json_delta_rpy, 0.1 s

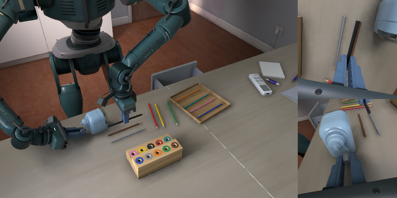R 413 -139 28, -15 90 -42, 99 16 -2, 13. L 458 25 73, 2 1 -100, -100 -7 -2, 5. Base. Camera 1124 -171 762, -70 31 -65, 40 92 0

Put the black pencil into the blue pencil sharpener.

{"right": {"grip": 0.11}, "left": {"position": {"x": -2.3, "y": 0.7, "z": 7.9}, "rotation": {"roll": -0.5, "pitch": -0.4, "yaw": -3.9}, "grip": 0.00}}
